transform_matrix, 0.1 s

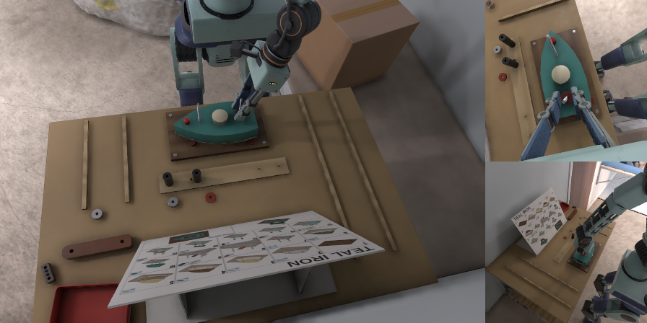R 323 -15 93, 0 -34 -94, -100 0 0, 25. Base. Camera 795 -154 747, -43 16 -89, 20 98 7
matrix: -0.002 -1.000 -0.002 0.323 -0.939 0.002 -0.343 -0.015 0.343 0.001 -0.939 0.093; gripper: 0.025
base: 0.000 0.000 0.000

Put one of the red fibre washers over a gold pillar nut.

matrix: -0.002 -1.000 0.001 0.322 -0.940 0.001 -0.340 -0.015 0.340 -0.002 -0.940 0.084; gripper: 0.017
